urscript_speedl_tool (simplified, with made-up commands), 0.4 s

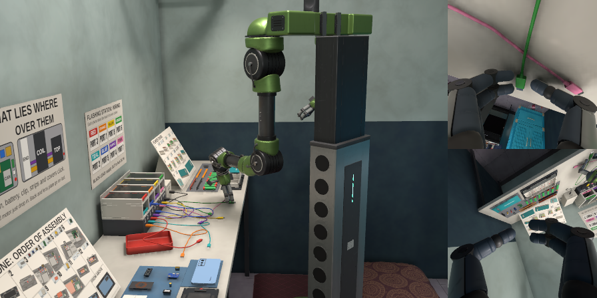R 404 404 2430, -73 68 9, -36 -26 -89, 19, tips 0 -19 130, 12 17 131, -12 18 130. L 10 729 2028, 21 96 -16, -7 17 98, 23, tips 0 21 129, 12 -20 131, -12 -19 130. Base. Camera 735, -1 23 97, 100 3 0

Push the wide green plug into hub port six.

right: speedl(in_tool([0.000, 0.001, -0.001, 0.00, 0.00, 0.00]), a=5)
right: rq_move(216)
right: set_thumb([0.000, 0.000, 0.000])
right: set_index([0.000, 0.000, 0.000])
right: set_middle([0.000, 0.000, 0.000])
left: speedl(in_tool([-0.002, 0.002, 0.004, -0.53, 0.00, 0.15]), a=5)
left: rq_move(207)
left: set_thumb([0.000, 0.000, 0.000])
left: set_index([0.000, 0.000, 0.000])
left: set_middle([0.000, 0.000, 0.000])
set_base([0.000, 0.000, 0.000])
